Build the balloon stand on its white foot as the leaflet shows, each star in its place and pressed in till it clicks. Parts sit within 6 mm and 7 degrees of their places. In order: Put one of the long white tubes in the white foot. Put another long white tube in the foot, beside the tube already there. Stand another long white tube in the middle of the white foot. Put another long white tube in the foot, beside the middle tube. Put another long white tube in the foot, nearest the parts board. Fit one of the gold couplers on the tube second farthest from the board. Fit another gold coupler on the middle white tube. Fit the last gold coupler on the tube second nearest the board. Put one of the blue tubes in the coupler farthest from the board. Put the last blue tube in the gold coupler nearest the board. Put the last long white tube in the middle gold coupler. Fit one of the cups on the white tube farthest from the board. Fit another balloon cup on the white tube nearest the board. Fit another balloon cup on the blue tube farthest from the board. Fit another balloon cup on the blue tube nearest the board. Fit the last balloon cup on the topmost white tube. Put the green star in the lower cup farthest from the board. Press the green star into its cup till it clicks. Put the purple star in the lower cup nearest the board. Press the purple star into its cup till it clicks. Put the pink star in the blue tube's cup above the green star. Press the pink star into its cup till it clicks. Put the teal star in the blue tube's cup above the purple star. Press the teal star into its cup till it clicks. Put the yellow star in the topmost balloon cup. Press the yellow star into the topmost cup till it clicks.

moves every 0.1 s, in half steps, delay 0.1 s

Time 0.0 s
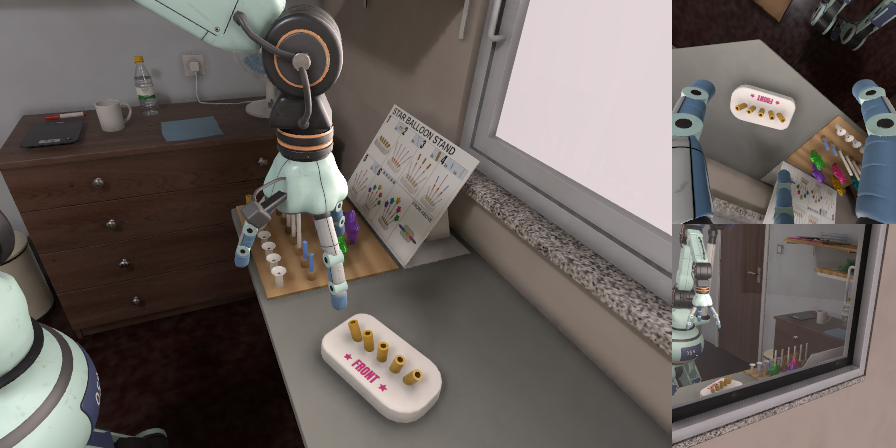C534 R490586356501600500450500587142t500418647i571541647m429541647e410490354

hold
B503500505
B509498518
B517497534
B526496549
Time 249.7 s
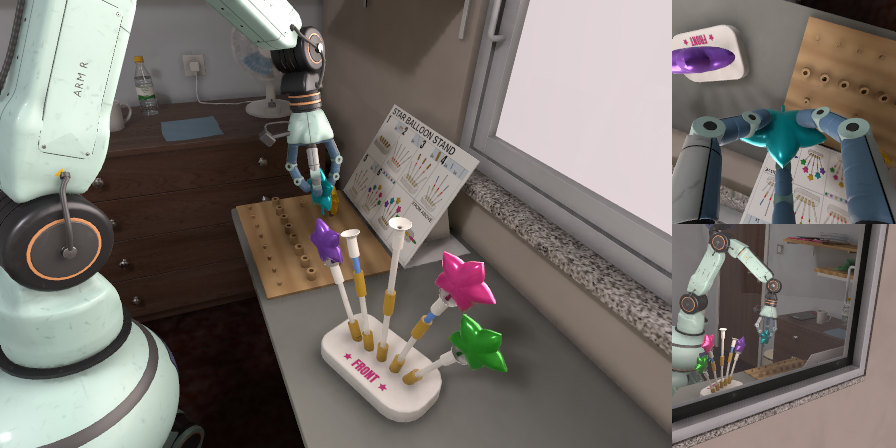C534 R491602433515597482492520598033t500476645i520512646m477513647e434494389

R518444414491492495500
R518444414491492495500
R518446416492494497500
R519450420492494497500
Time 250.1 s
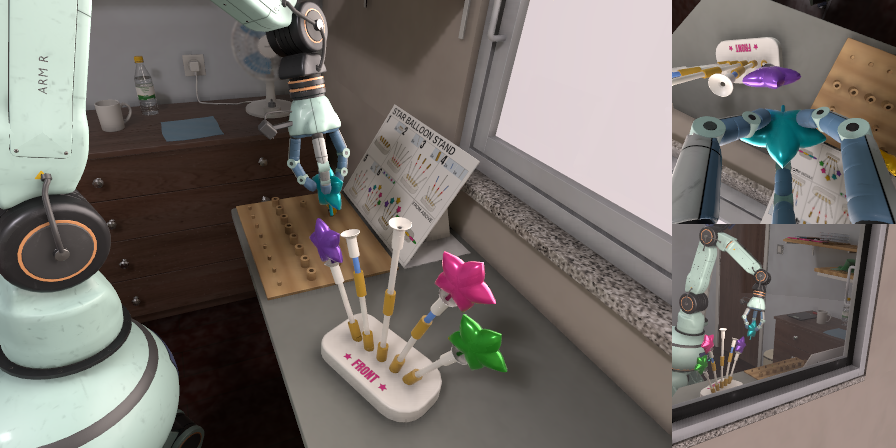C534 R495590414520595478486525596033t500476645i520512646m477513647e426489377

R518464432
R516480442494498499500
R514500460496498499500t499506498i492500497m516491492
R511514477
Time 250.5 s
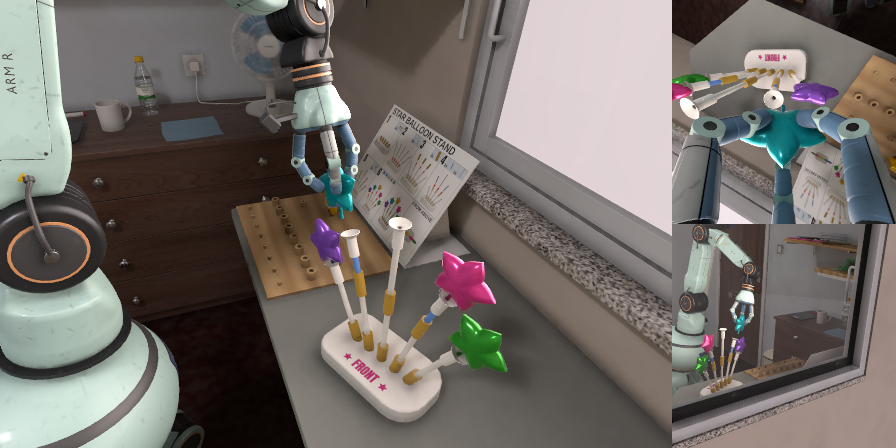C534 R499582398522594475483529594033t500476645i520512646m476513647e419487371

R505512491
R502504498
R500500500498500498500
hold
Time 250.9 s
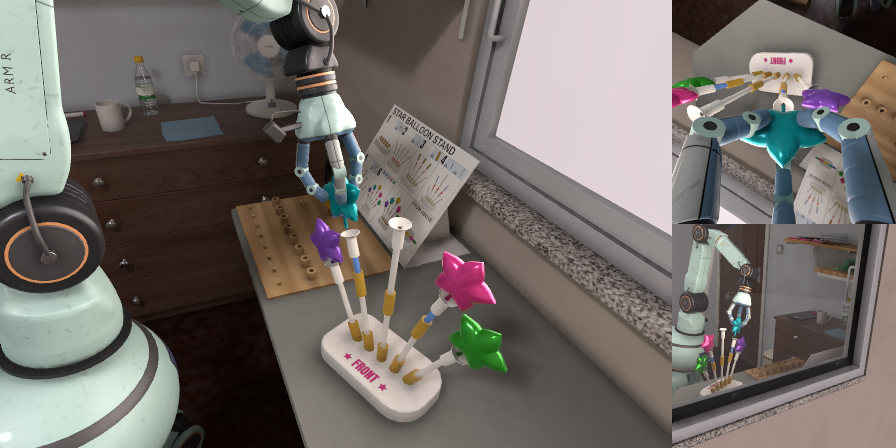C534 R500584395522594475483529594033t500476645i520512645m477513647e420487371

hold
R502504500500496498500
R504510501503494496500
R504512499503496496500
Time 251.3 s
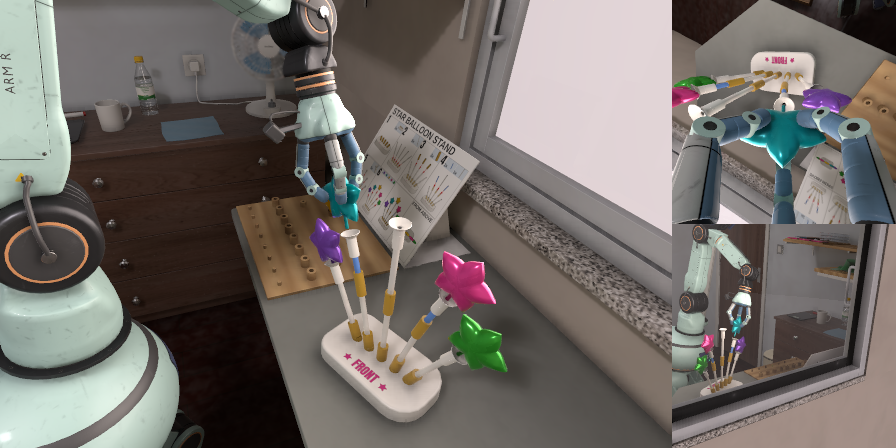C534 R501585395523594474482530594033t500476645i520512645m477513647e420487371

R502512498503496496500
R502510498
R502508498
R503508496
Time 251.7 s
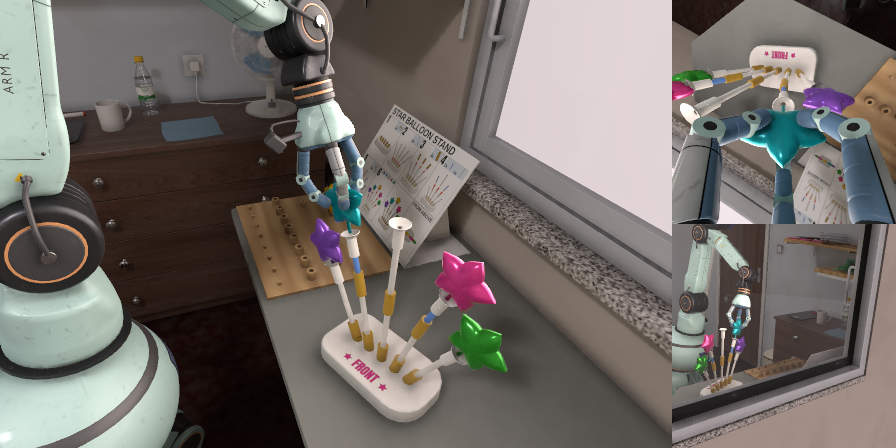C534 R501587395526594477480529594033t500476645i520512645m477513647e419487370

R503510496
R502510498
R502508498
R500504498
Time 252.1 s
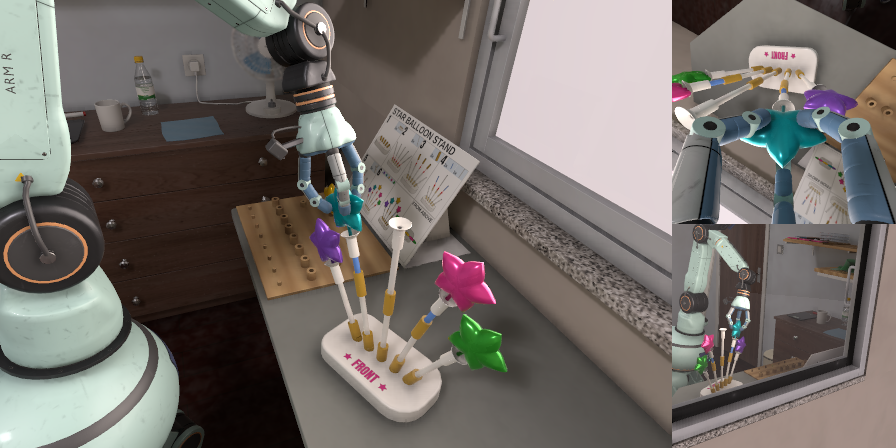C534 R502589395526594477480529594033t500476645i520512645m477513647e421487371

hold
R500500500
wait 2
R500502498
R500506498t499504498i494500498m513493494
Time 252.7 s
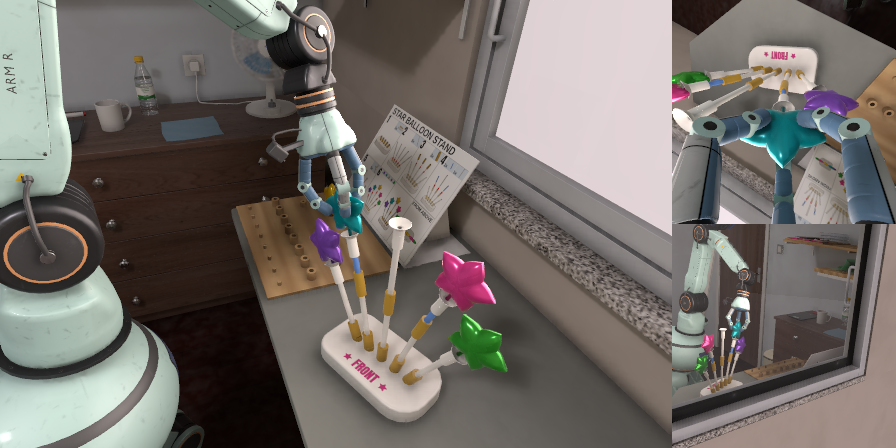C534 R502590394526594477480529594033t500476645i520512645m477513647e421487371

Rt500501500i498500500m504497499
Rt500499500i501501500m499500500
Rt500497500i503502500m497501500
Rt500495500i504503500m496502500
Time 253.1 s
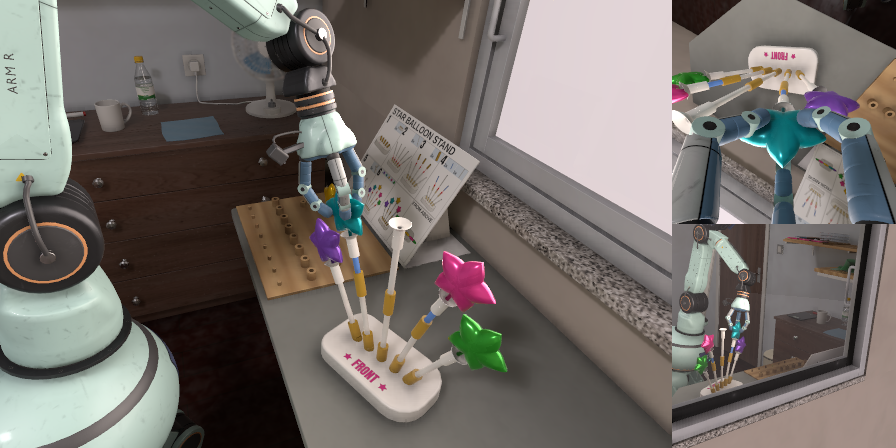C534 R502590394526594477480529594036t500475646i521513646m475514647e421487371

Rt500484500i514508500m489507499
Rt500487501i512507501
Ri509505501m494505500
Rm498502500
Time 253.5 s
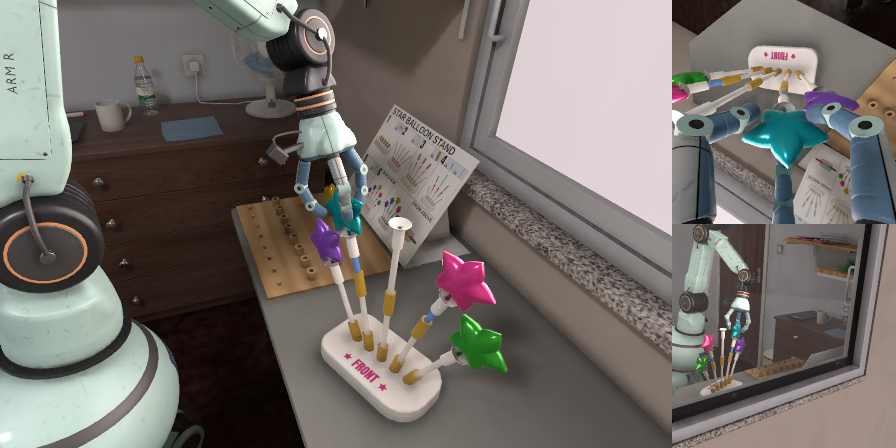C534 R502590394526594477480529594062t500461646i532520646m465519646e421487371

Ri502500500
hold
Ri501500500
hold
Rt500499500
hold
R502502500t500494500i505503500m495503500
R502508500497504504500t500487500i512507500m489506500
R500516500497506508500
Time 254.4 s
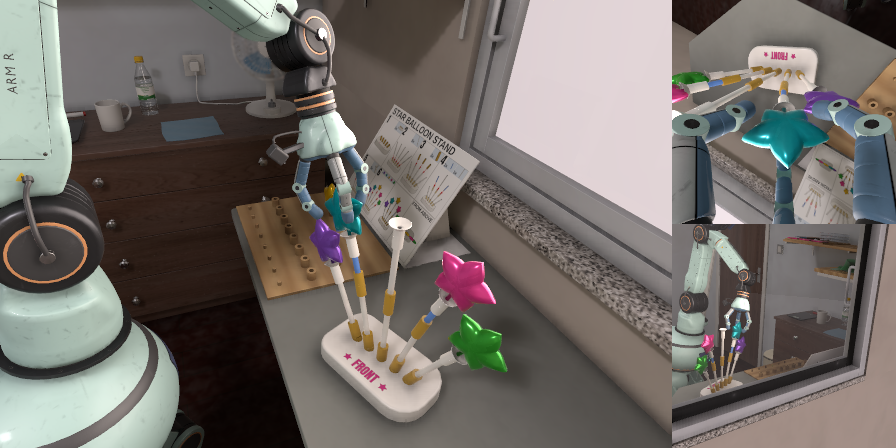C534 R502591394526594477480529594068t500458647i536521647m464521646e421487371

R500522502496506512500i507504500m493504500
R502522500494508513500
R505530497
R507538493
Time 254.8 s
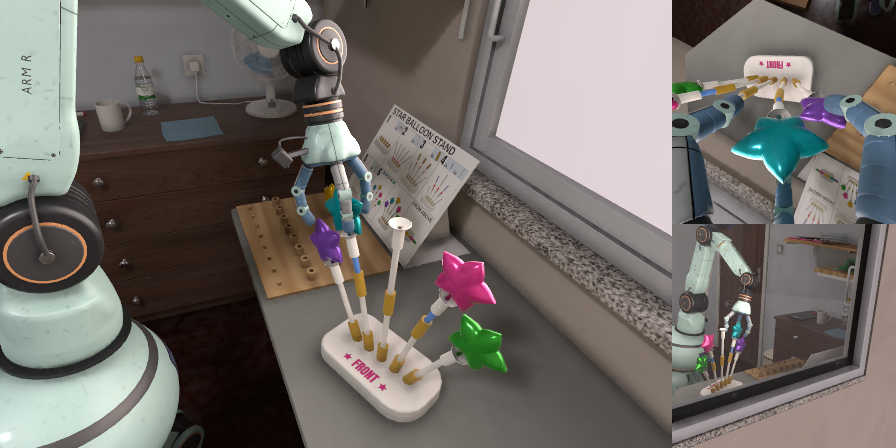C534 R502595394518594472482531593091t500447646i546527647m454527647e427489375

R507534491
R505526493
R505516495
R502510498
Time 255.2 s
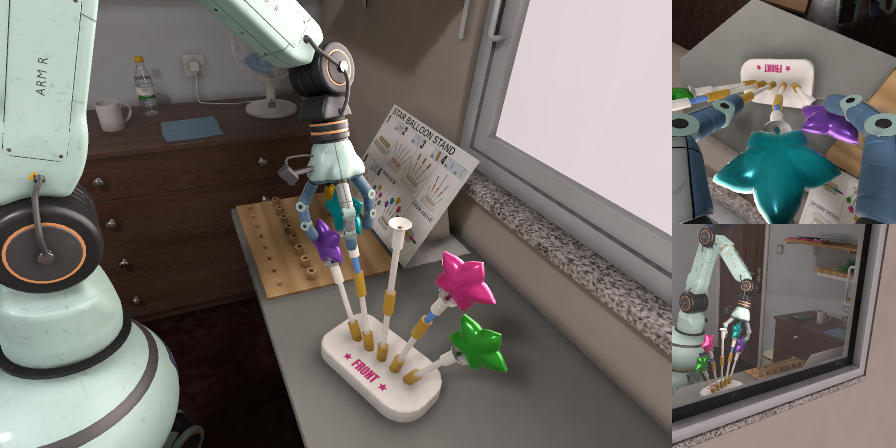C534 R504602392517594472483531593091t500446646i546527647m453527647e432491378

R500508498
R500508498
R502506498
R502506498
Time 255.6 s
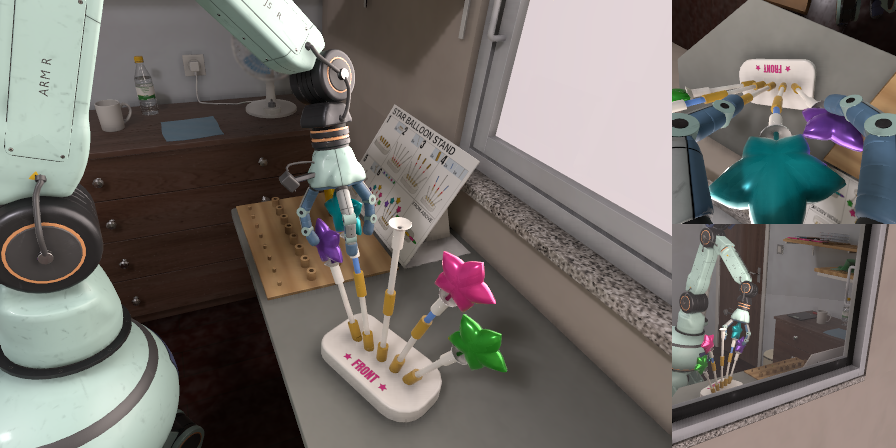C534 R504604392517594472483531593091t500446646i546527647m453527647e433491378

hold
hold
hold
R505502495
R507500491
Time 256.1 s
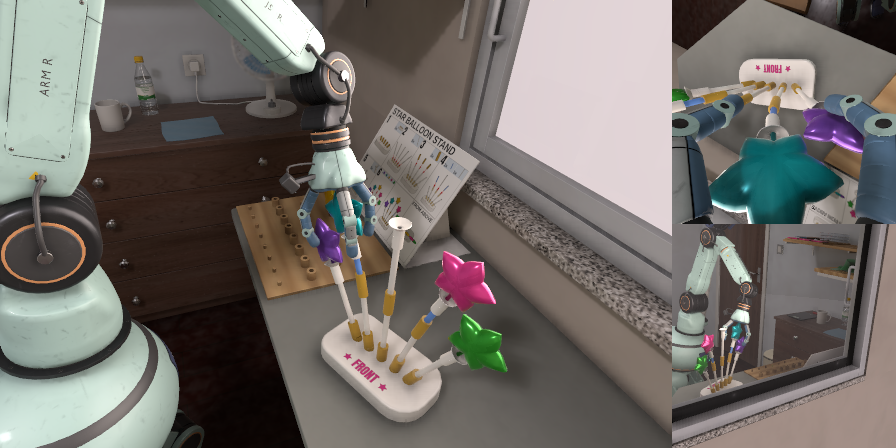C534 R504604392517594472483531593091t500446646i546527647m453527647e433491378

R510498487
R512496486
R517496482
R517498482
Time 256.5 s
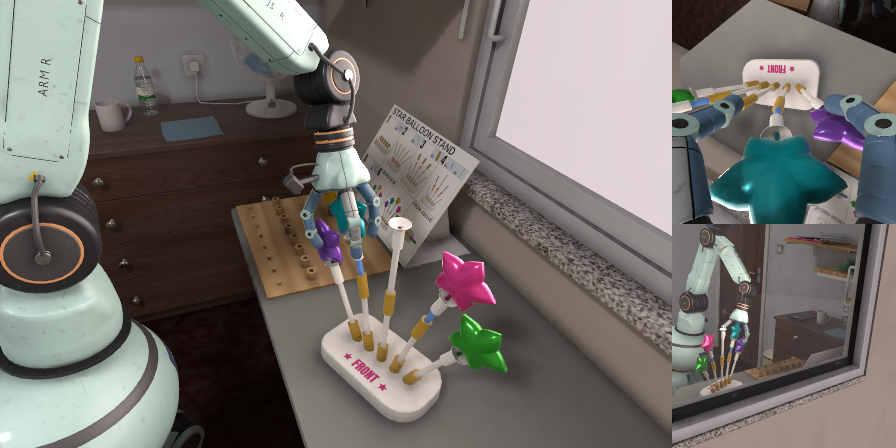C534 R506603390517594472483531593091t500446646i546527647m453527647e433491377

R514500486
R512504488
R507510491
R505514495
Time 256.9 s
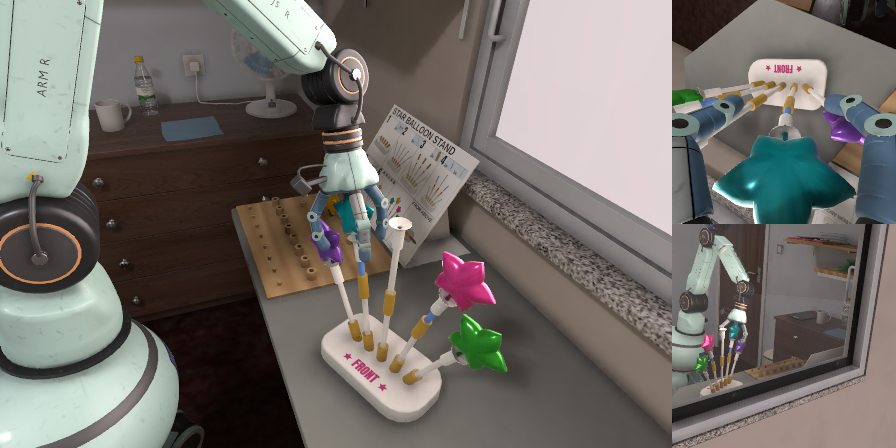C534 R509602387517594472483531594091t500446646i546527647m453527647e434491377

R503518496
R503520496
hold
R503518494
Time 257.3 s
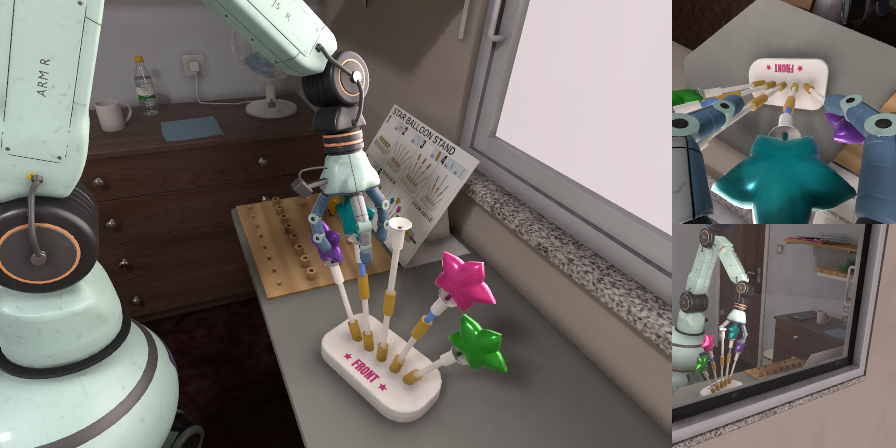C534 R509603387517594472483531594091t500446646i546527647m453527647e435491377

hold
hold
hold
hold
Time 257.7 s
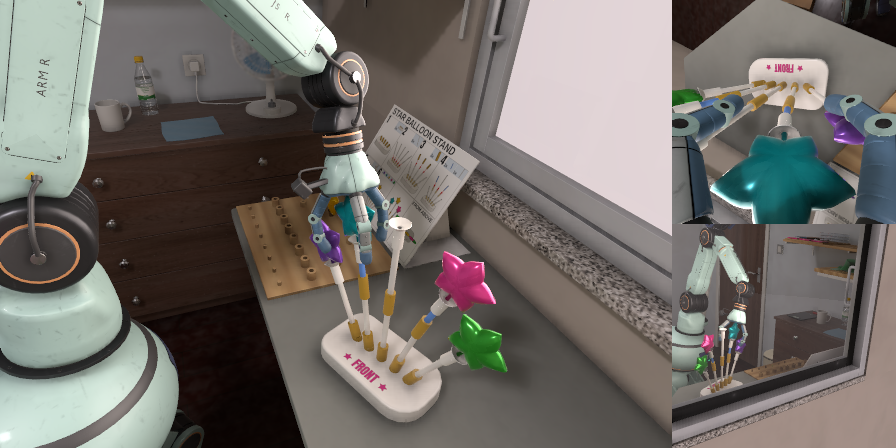C534 R509603387518594472483531594091t500446646i546527647m453527647e435491377

hold
hold
hold
hold
R503510496
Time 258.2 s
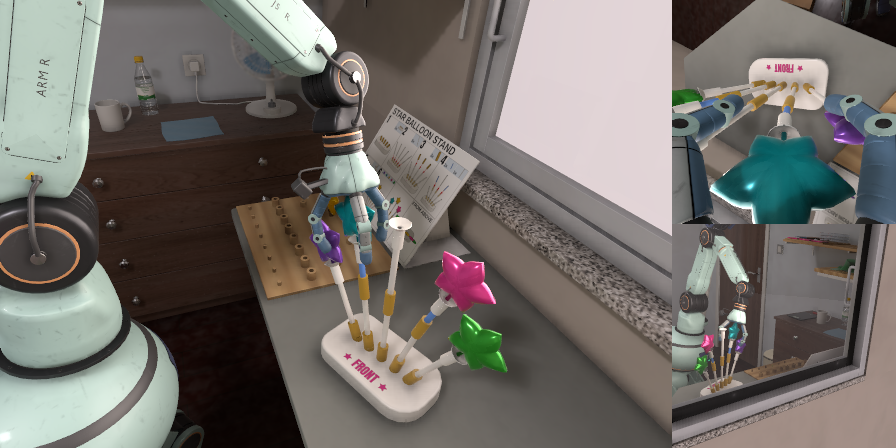C534 R509603386518594472483531594091t500446646i546527647m453527647e435491377

R500504498
R495504505
R490504513
R485506518
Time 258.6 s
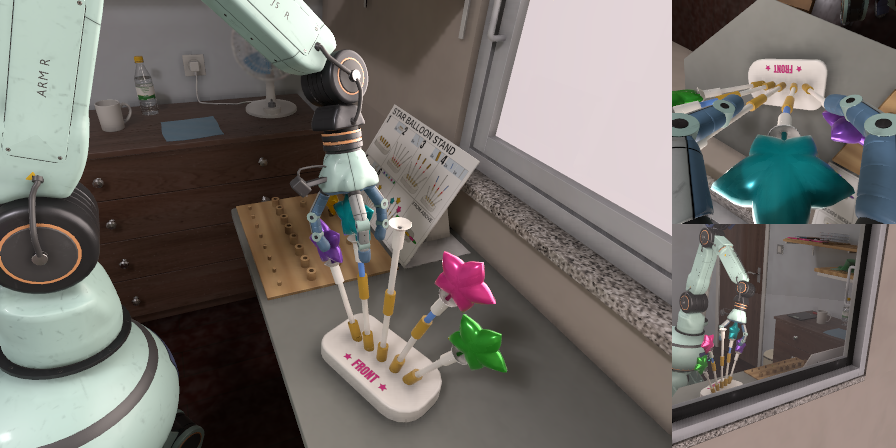C534 R508603388517594472483531593091t500446646i546527647m453527647e434491377

R481508522
R483504520
R486494516
R488478514
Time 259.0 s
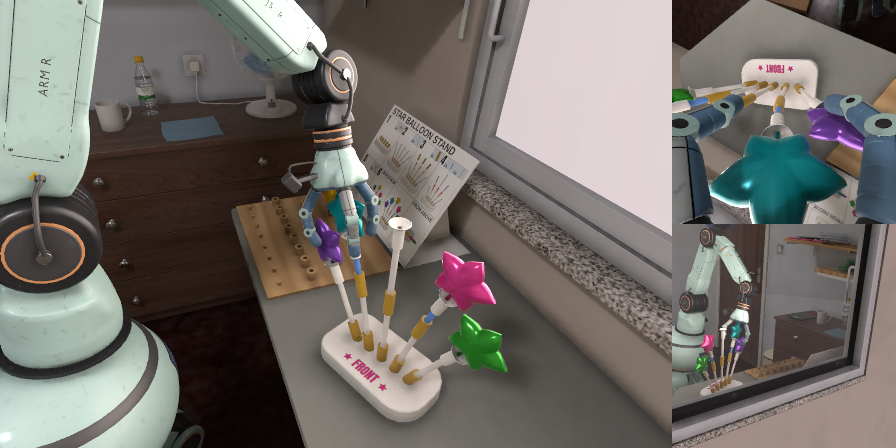C534 R504603391517594472483531593091t500446646i546527647m453527647e433491378

R488462512
R486446514502500500500
R486436516505498497500
R484432516505496495500
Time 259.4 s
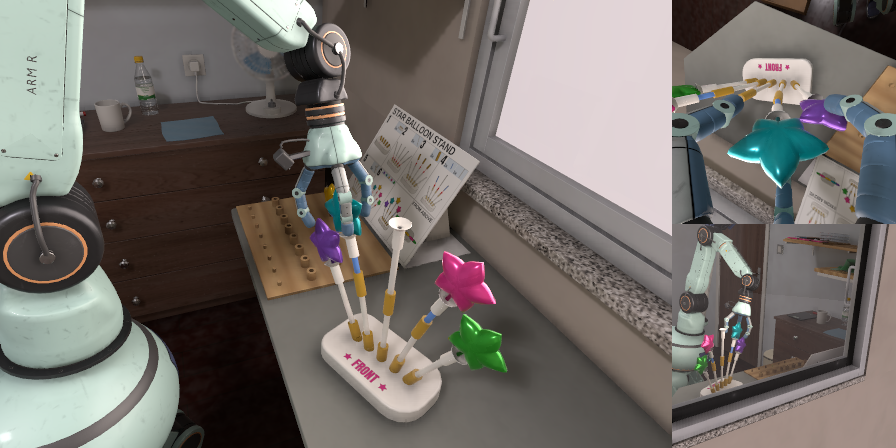C534 R501592395518595473482530594091t500446646i546527647m453527647e425488374

R484432516507496493500
R486436516
R488446516t500506500i495497500m505497500
R488466525500502502500t500512500i490494500m510494500
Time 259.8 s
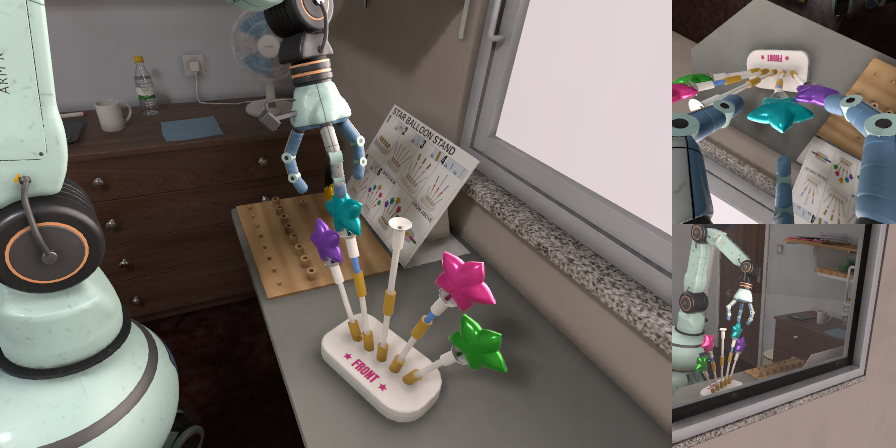C534 R498579398522595477482528594091t500447646i546527647m453527647e418487369

R487486535t500512500i490494500m510494500
R485508550502504502500t500510500i490494500m510494500
R483524564504506503500t500503499i495497499m505497499
R485538579506506503500t500503500i496498500m504498500
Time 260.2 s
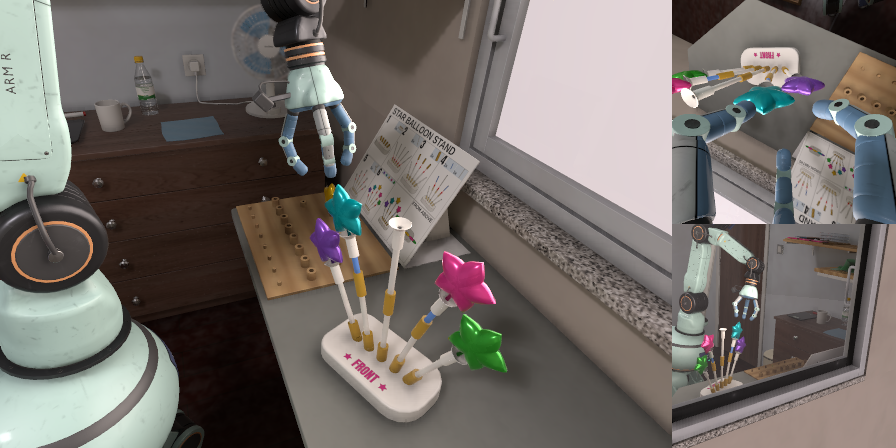C534 R495577407520595477484527595064t500460647i535520647m465520647e418487370

R487548589508508503500t500503499i496498499m504498499
R489550591509510505500t500508499i491495498m509495498
R491550592509510505500t500502500i497498500m503499500
R495550590509510505500t500498501i502501501m498501501
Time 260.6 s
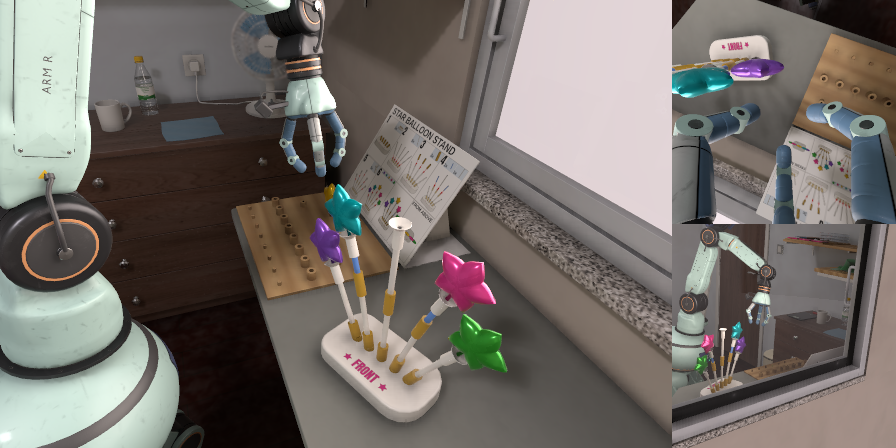C534 R492587426516597480489522597051t500466645i528516645m471516645e427490379

R497550592511510506500i505503501
R501548595512512504500
R503548595512512504500
R503546591511512506500
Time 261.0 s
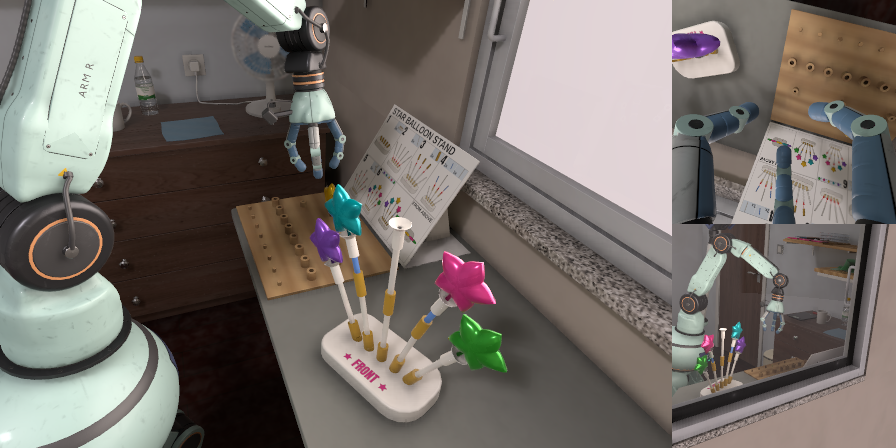C534 R491598447511598485497515599058t500463647i532519646m468518646e436497393

R507546594511512506500
R509546594511512506500
R511546596511512506500
R513544593512510504500
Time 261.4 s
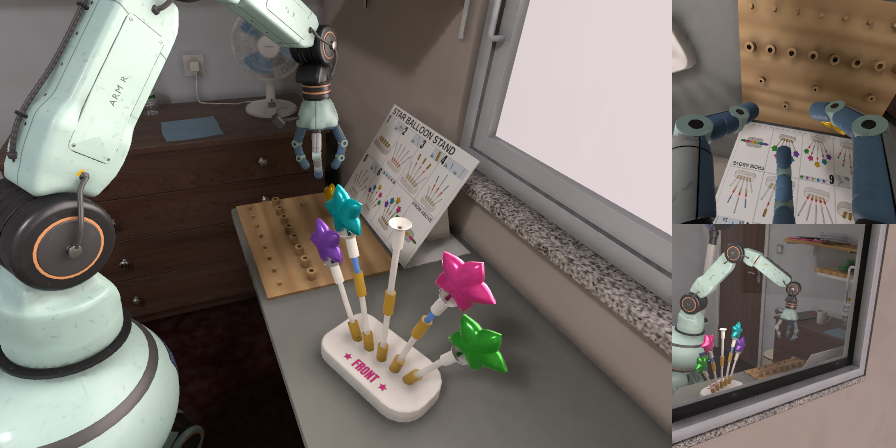C534 R492608467506599491506509599059t500462647i533519646m468518646e444507407

R515544595512510504500
R517546593510510503500
R518548589508508503500
R517548579508506503500
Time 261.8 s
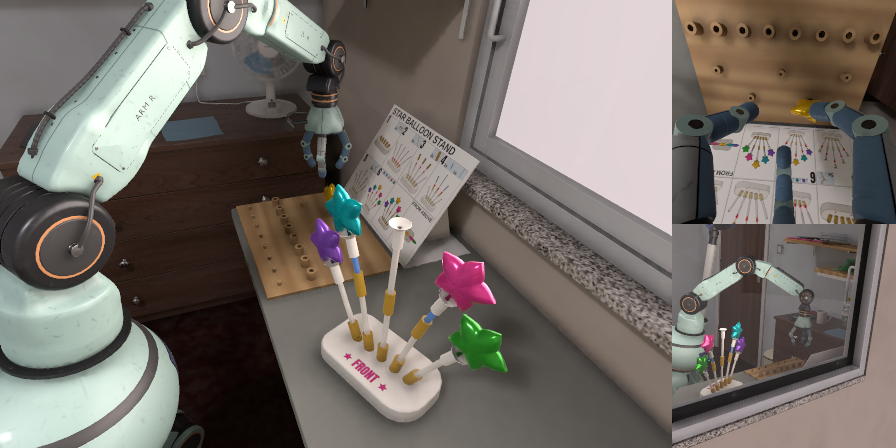C534 R495619490501600497514503599059t500462647i533519646m468518646e451526423

R517548567508506501500
R514546544506504501500
R509540525504504501500
R505522511
